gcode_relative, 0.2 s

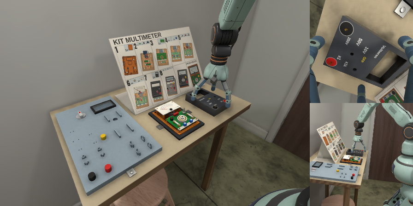R 443 -246 31, 0 0 -100, 99 14 0, 142, tips 0 -79 147, 68 39 146, -68 40 146. Camera 33 255 399, 73 -40 -55, -49 -87 -1

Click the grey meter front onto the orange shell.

G91 G1 X-0.2 Y-0.1 Z-7.0 A0.0 B0.0 C0.0 S142.1
